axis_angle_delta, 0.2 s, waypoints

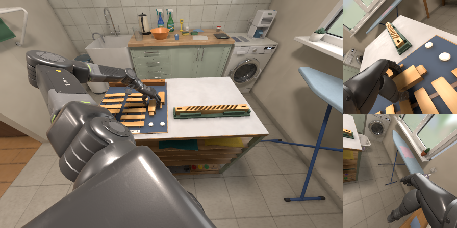R 316 -438 1194, 0 0 -100, 100 0 0, 96, tips 15 -12 123, 21 106 124, 4 106 125, -13 107 122, -28 104 102. L 317 554 891, 0 0 -100, -77 64 0, 58, tips 15 -10 124, 24 -83 125, 7 -83 125, -10 -40 66, -21 -39 59. Base. Head 48 48. Camera 52 59 1412, 43 50 -75, 74 -67 -1

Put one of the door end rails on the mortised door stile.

right position: 0.0 0.0 0.0; rotation: 0.48 0.88 0.01 0.1; thumb: 0.0 0.0 0.0
left position: 0.0 0.0 0.0; gripper: 4.9; thumb: 0.0 -0.5 0.0; index: 0.0 0.5 0.0; middle: 0.0 0.5 0.0; ring: 0.0 0.0 0.0; little: 0.0 0.0 0.0
base: 0.0 0.0 0.0
head: -0.1 0.0
